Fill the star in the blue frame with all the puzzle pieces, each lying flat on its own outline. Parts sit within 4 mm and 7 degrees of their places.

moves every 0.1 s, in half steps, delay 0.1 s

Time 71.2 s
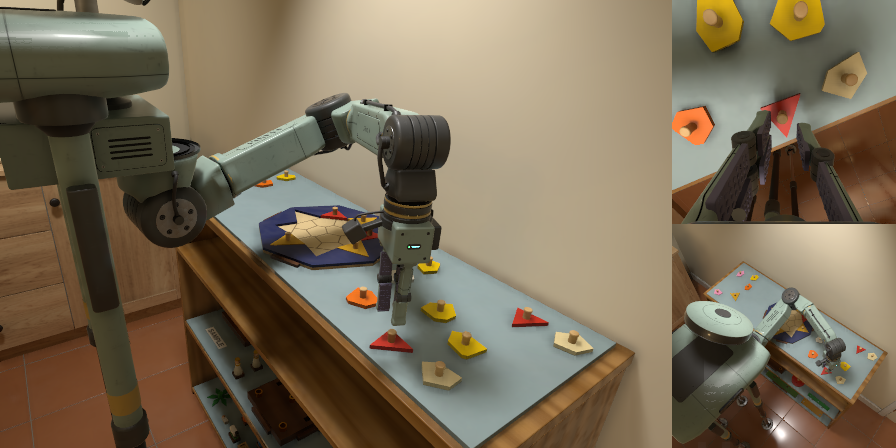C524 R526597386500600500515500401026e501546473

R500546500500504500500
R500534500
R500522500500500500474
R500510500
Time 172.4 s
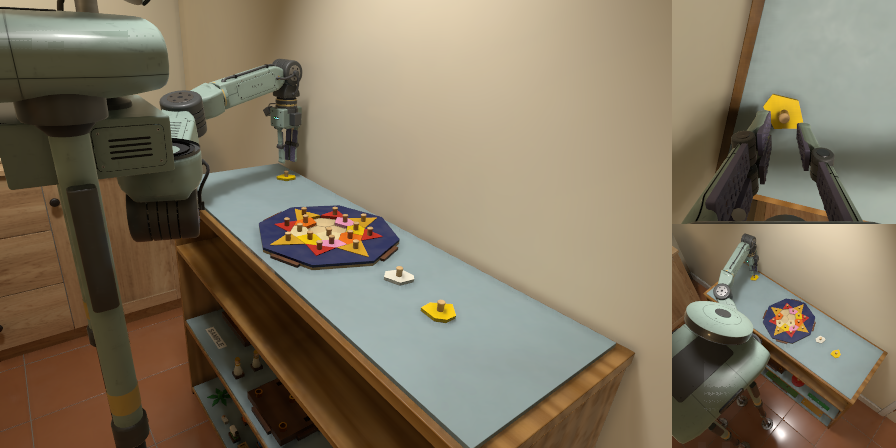C524 R466596582500600500441500420026e414555512

R500546500
R501540498
R501528498
R500516500500500500474
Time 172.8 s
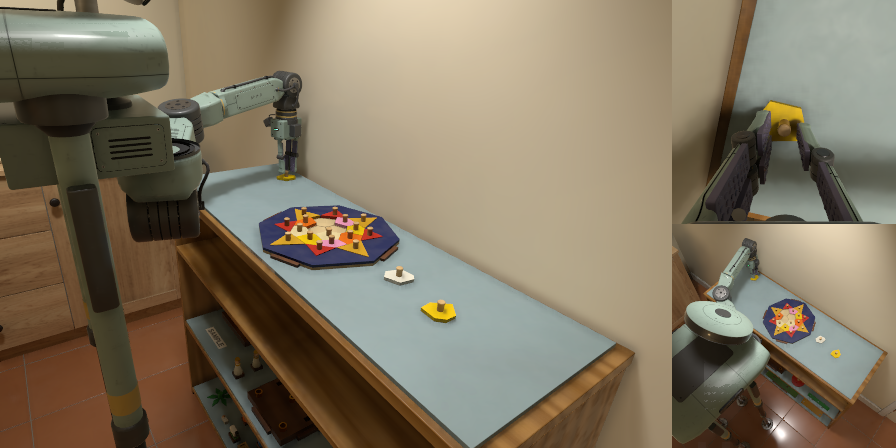C524 R466604582500600500441500420026e411559512

hold
R500502500
hold
hold
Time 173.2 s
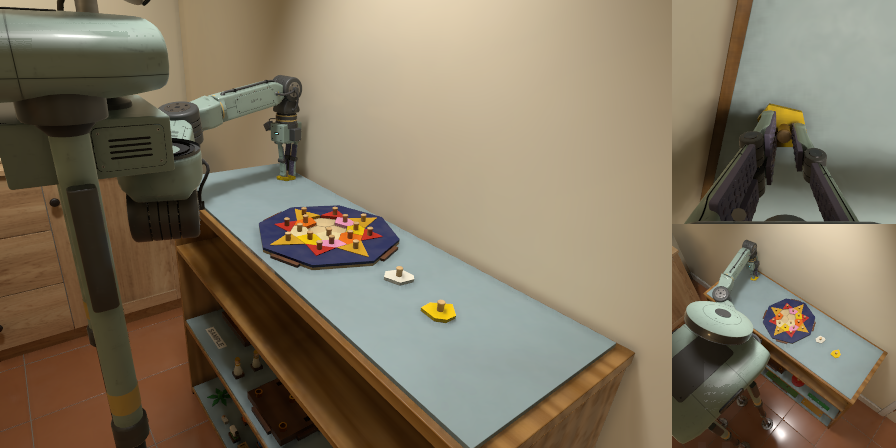C524 R466607582500600500441500420015e411561512

hold
hold
hold
R500486500
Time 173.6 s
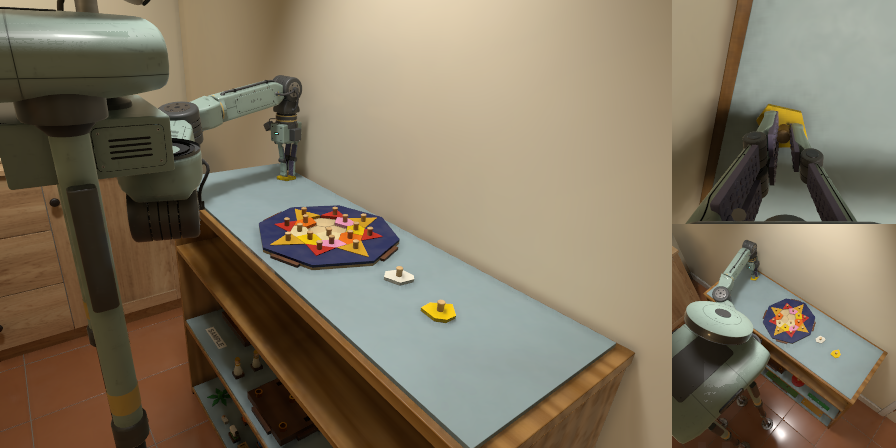C524 R466607582500600500441500420011e411561512

R500470497e504480498
R503458490500498500500e500470493
R505456476500492500500e493474492
R512460454500486500500e477482490
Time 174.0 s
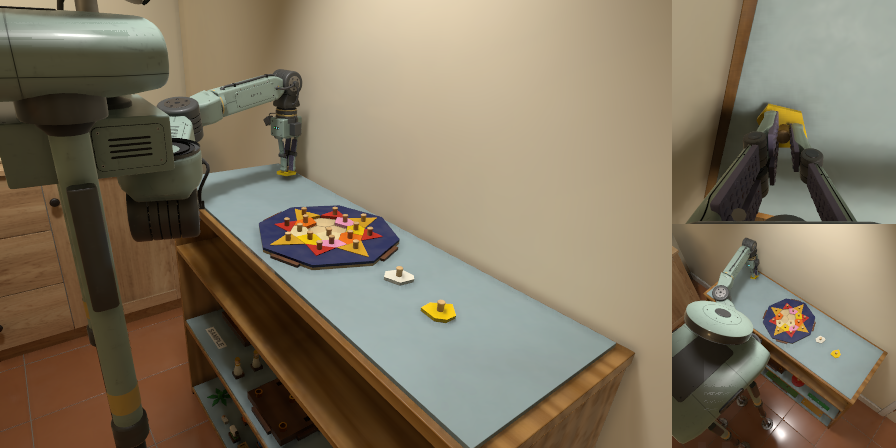C524 R466601581500600500441500419011e411557512

R518470433500480500500e467480487
R527484412498474499500e458482483
R532496396497468500500e458488483
R533500387497466500500e462490484
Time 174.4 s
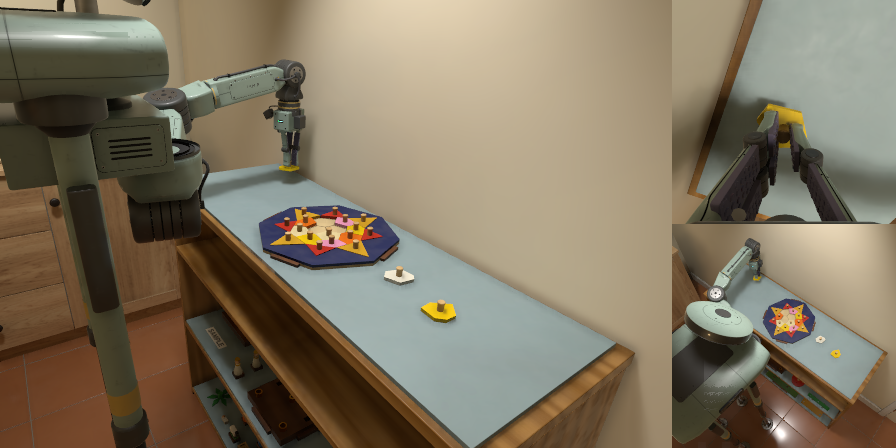C524 R469595571500600501451501413011e404553509

R533500384497466500500e468486483
R533500384498466499500e474486485
R533500387498466499500e484482488
R535500385497466500500e491478488
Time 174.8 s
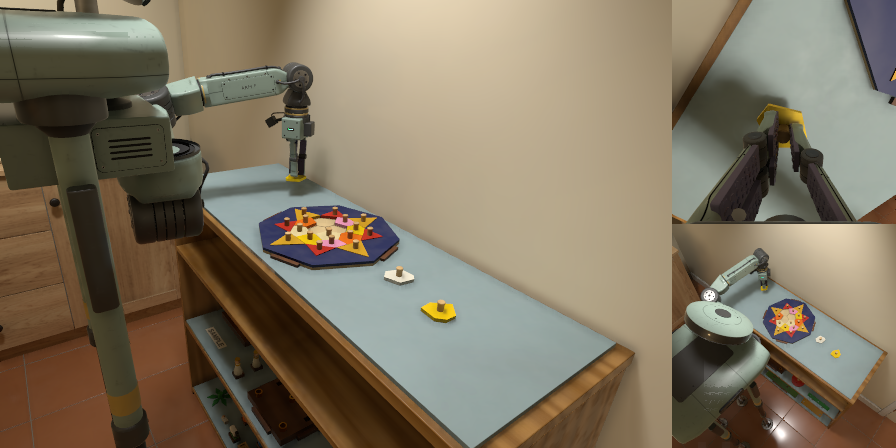C524 R477595544500600501476501403011e397550505

R536500384497466500500e498474489
R535500385498466499500e504472491
R533500387497466498500e512490501
R535500385497464498500e518502509
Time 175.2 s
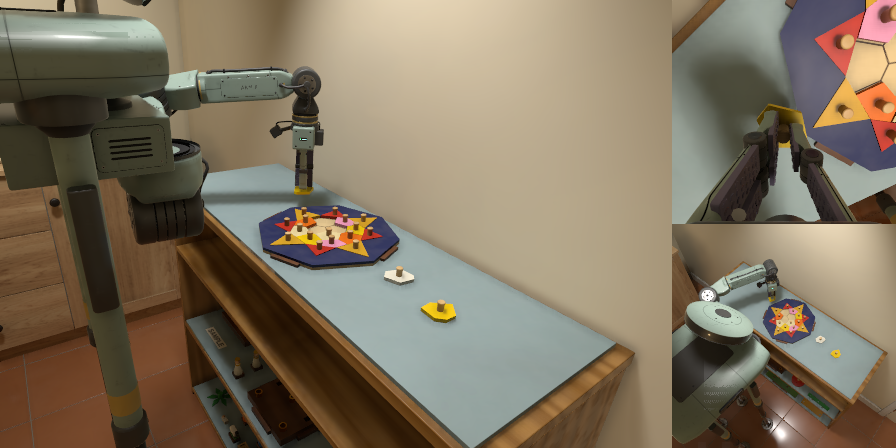C524 R483595522499600501498501400011e396544503

R535500385497466500500e528494509
R531500400497470500500e535502514
R527500412498474499500e536506515
R520504435498480499500
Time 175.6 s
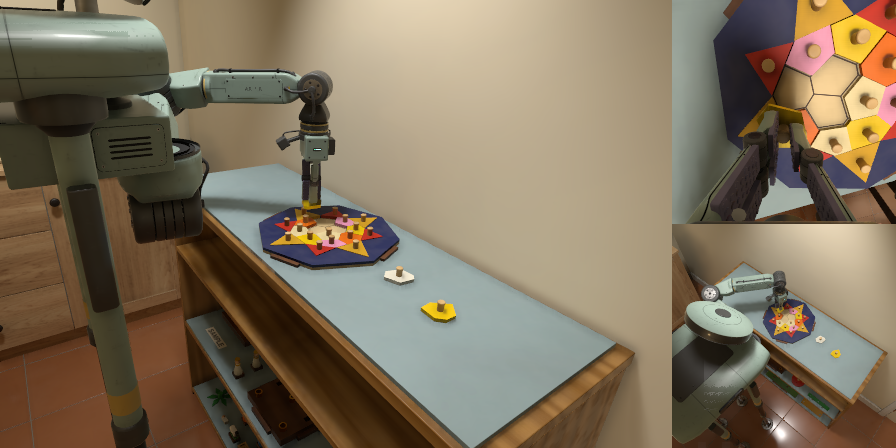C524 R491595496500600501525501403011e401543504

R515506454498486499500
R509518472497492500500
R506528482499496502500
R503530492500498500500
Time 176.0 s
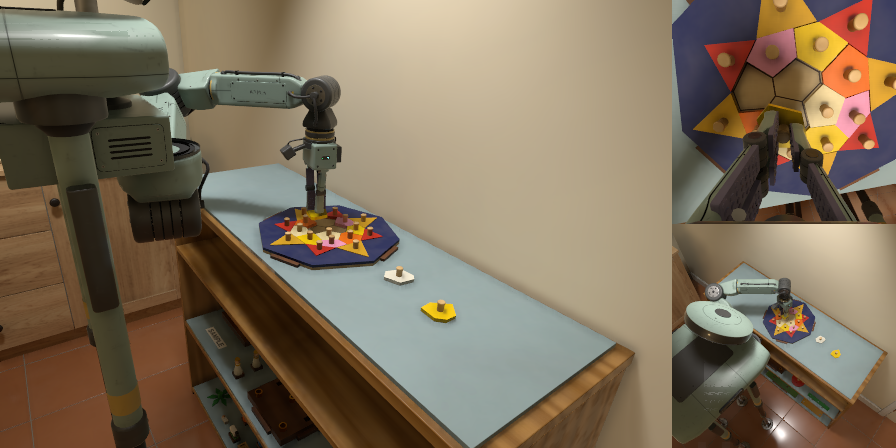C524 R494597485500600500536500407011e406543506

R501528498
R500516500
R500506500
hold
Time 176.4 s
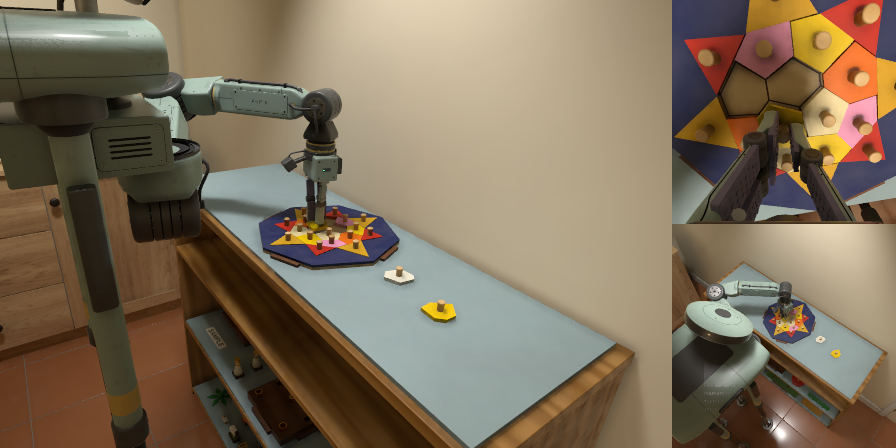C524 R494602485500600500537500407011e407545507

hold
R500500500500498500500
R502502501500496500500
R502506501500496500500
R502508501
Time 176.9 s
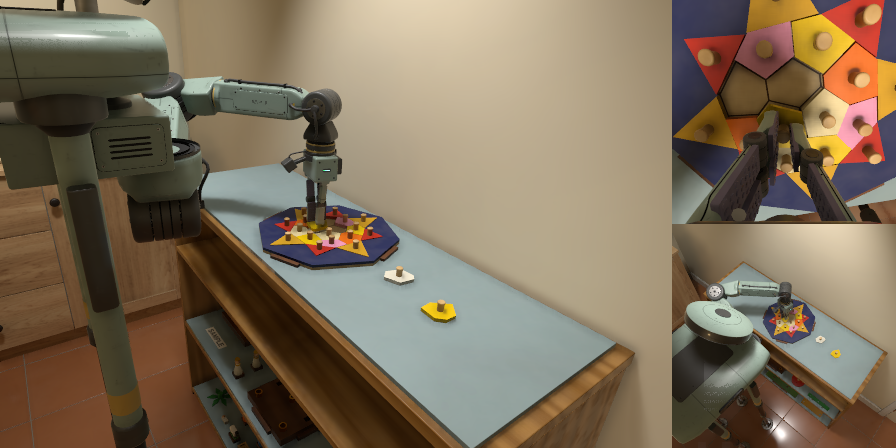C524 R494602485500600500538500408011e407545507

R498510499500498500500e497496498
R495510496
R494508498
R497506498
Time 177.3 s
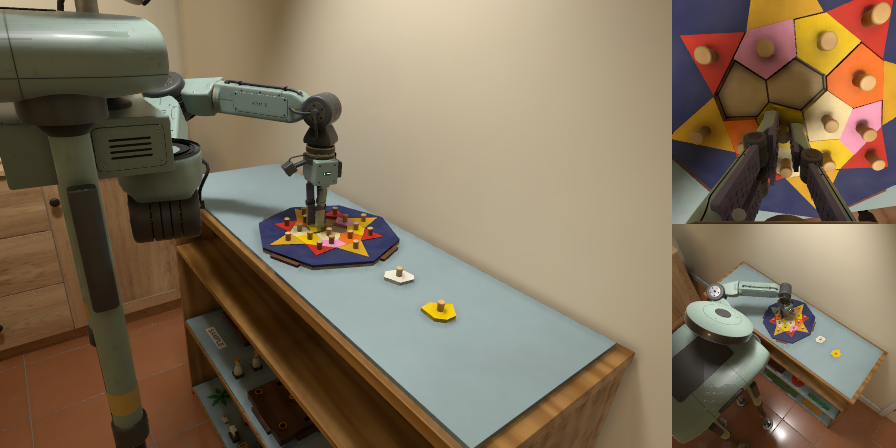C524 R494604484500600500539500408011e407544507

R498504499
hold
hold
R500502500500500500511
hold
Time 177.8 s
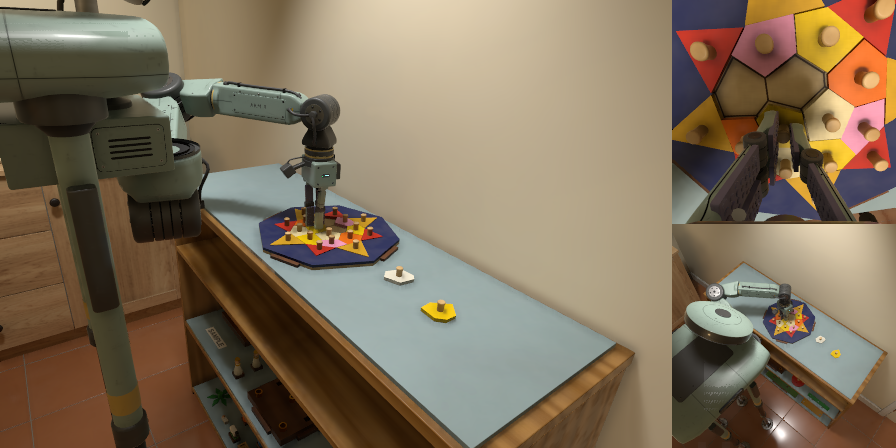C524 R494605484500600500540500408010e406545507

hold
hold
hold
hold
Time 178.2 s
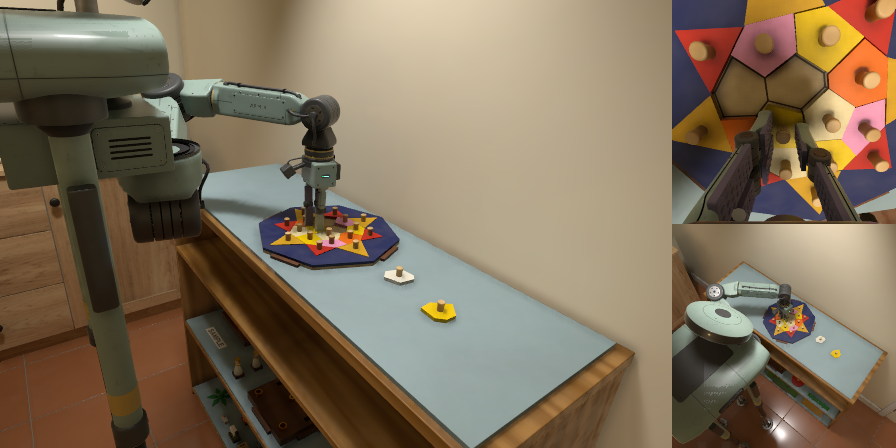C524 R494606484500600500540500408022e406545507

R500494500
R500478500
R502464497e508510506
R510458487e519516512
R521464473500500500504
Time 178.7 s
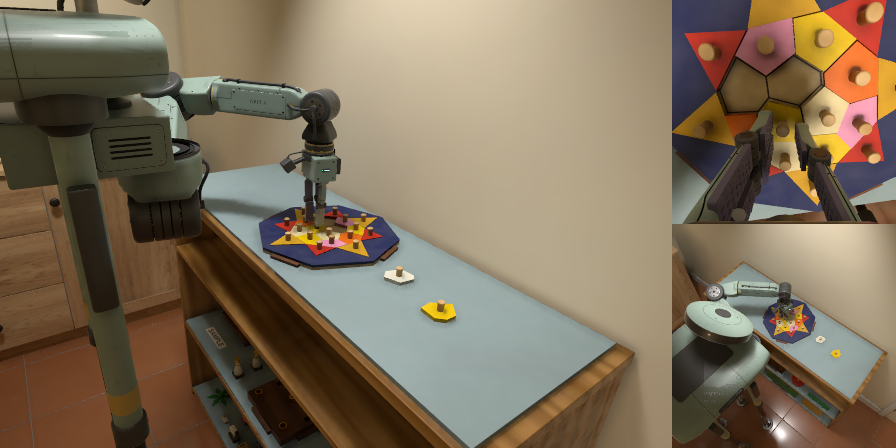C524 R494602484500600500540500408022e407545507

R536472452
R552482432e581482509
R568492411500498500500e612494512
R575498399e628494504
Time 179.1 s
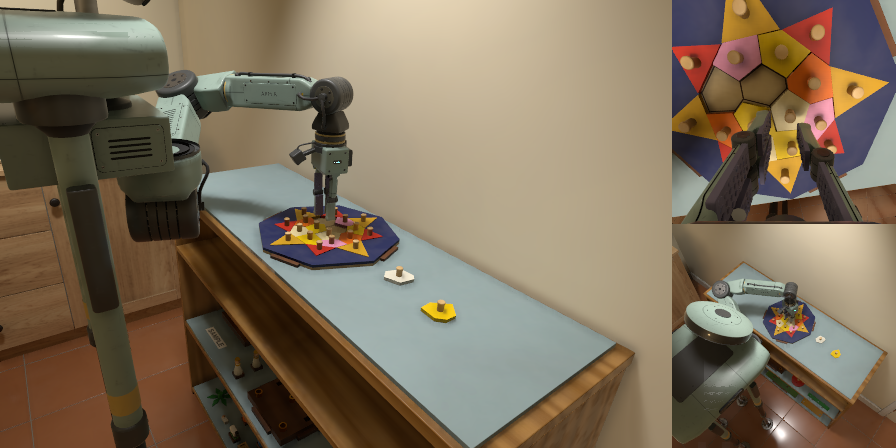C524 R501595474500600500540500408026e418543509

R580500392e641506497
R580500392498498499500e639502483
R580502395e639510473
R580500395e638512462
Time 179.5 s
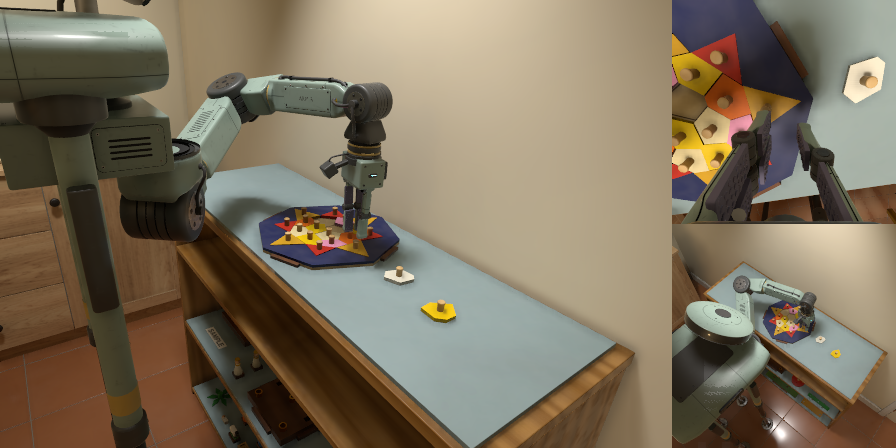C524 R517595452500600500541500409026e447543508

R577500395498498499500e626502447
R577500395e613488435
R580500395500498497500e607486423
R575500401e598500424
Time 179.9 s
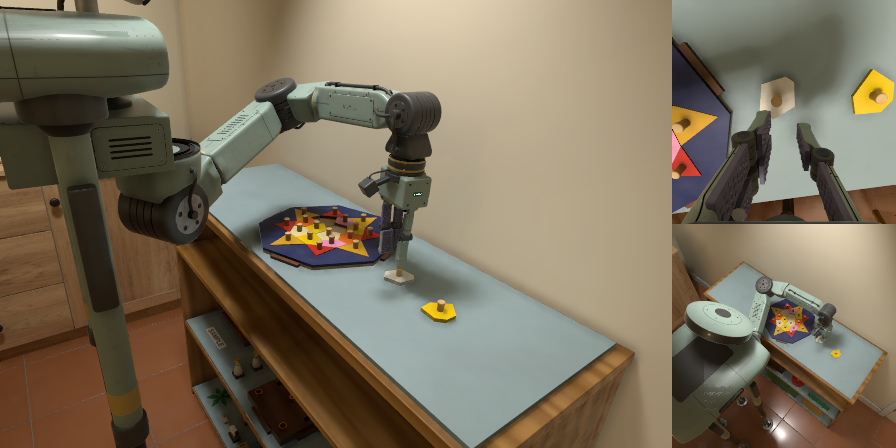C524 R534595429499600500542500409026e475543496

R564500416e587524436
R547502438e565526451
R532504461
R519504479
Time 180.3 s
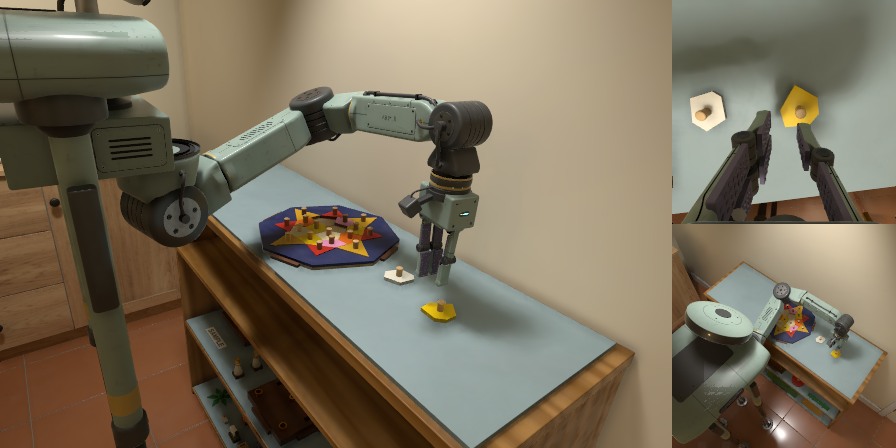C524 R547595411500600500542500409026e493546482

R508502493500498500500
hold
hold
hold
